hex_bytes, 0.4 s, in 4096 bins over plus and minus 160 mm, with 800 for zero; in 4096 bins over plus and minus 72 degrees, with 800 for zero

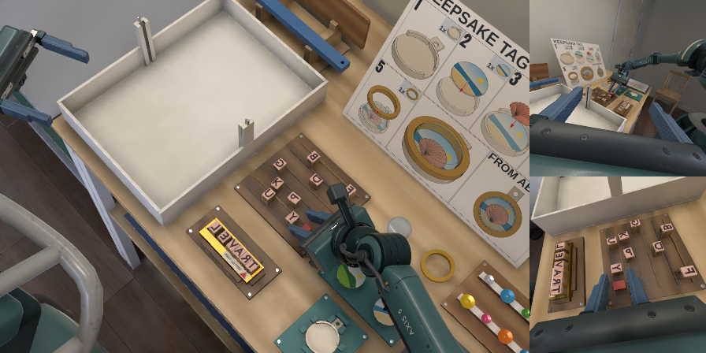R 88 1045 435, -48 71 52, 74 0 68, 30. L -288 848 574, 94 7 -34, -34 1 -94, 110. Base. Camera 1092, 2 89 45, 100 -2 0

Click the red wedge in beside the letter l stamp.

7B27F785A8128007FFBA9800800800800800800000800800800
